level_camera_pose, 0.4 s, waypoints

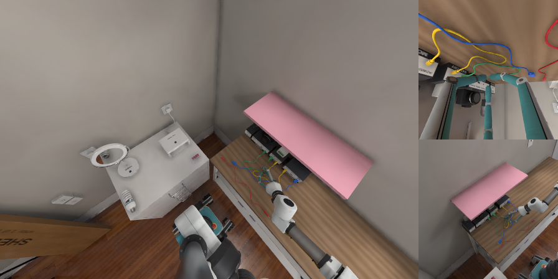R 356 928 245, -1 64 76, -92 -30 24, 18, tips 0 -11 199, 10 5 200, -21 12 200. Base. Camera 1759, 0 88 47, 100 1 0
R589732311499564576408470524018t500500500i500500500m500500500 B500500500

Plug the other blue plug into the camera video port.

R563734322464569563407471478018t500499500
